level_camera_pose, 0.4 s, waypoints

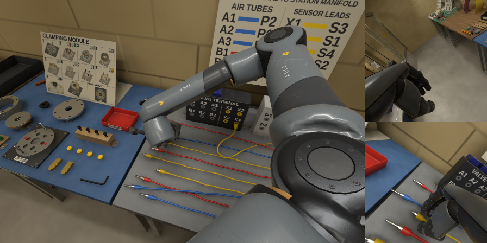R -61 569 411, -8 100 4, 32 -1 95, 22, tips 17 28 123, 25 66 125, 6 66 125, -13 40 66. L -542 102 -218, -1 100 0, 99 1 -14, 22, tips 16 -28 124, 25 -66 124, 6 -66 124, -13 -40 66. Base. Head -35 48. Camera 612, 0 74 67, 100 0 0
R485642353492600504532499595022t500500500i500500500m500500500r500500500 L365526196499600500599501486022t500500500i500500500m500500500r500500500 B500500500 E500500

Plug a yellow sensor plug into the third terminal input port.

R485647356493600504535499594022m500501500 Lr500500499
